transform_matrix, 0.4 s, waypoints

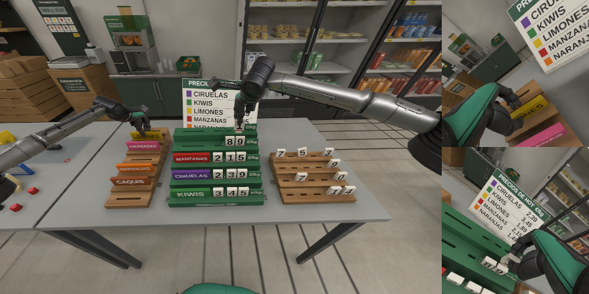R 593 -5 249, 6 3 -100, 99 11 7, 7, tips 15 35 124, 24 57 125, 6 57 125, -10 42 56, -22 42 51. L 649 423 130, 7 0 -100, -99 -14 -7, 22, tips 15 -28 125, 24 -65 126, 7 -65 125, -10 -40 66, -22 -39 59. Base. Head 6 38. Camera 116 9 545, 74 8 -67, 11 -99 -1
right matrix: -0.108 0.992 0.063 0.593 0.994 0.106 0.028 -0.005 0.021 0.065 -0.998 0.249; gripper: 0.007; thumb: 0.015 0.035 0.124; index: 0.024 0.057 0.125; middle: 0.006 0.057 0.125; ring: -0.010 0.042 0.056; little: -0.022 0.042 0.051
left matrix: 0.141 -0.988 0.067 0.649 -0.990 -0.141 0.004 0.423 0.005 -0.067 -0.998 0.130; gripper: 0.022; thumb: 0.015 -0.028 0.125; index: 0.024 -0.065 0.126; middle: 0.007 -0.065 0.125; ring: -0.010 -0.040 0.066; little: -0.022 -0.039 0.059
base: 0.000 0.000 0.000
head: 0.106 0.662

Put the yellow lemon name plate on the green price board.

right matrix: -0.108 0.992 0.065 0.584 0.994 0.106 0.028 0.070 0.021 0.067 -0.998 0.237; gripper: 0.000; thumb: 0.016 0.050 0.119; index: 0.022 0.051 0.123; middle: 0.006 0.050 0.121; ring: -0.011 0.042 0.056; little: -0.021 0.041 0.052
left matrix: 0.140 -0.988 0.067 0.649 -0.990 -0.140 0.003 0.423 0.006 -0.067 -0.998 0.130; ring: -0.010 -0.040 0.065
